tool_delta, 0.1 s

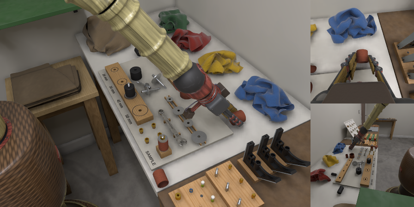R 207 673 621, 55 80 22, 37 0 -93, 40. Base. Camera 705, -5 69 72, 100 7 0

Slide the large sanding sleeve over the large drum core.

R505499495500500500497
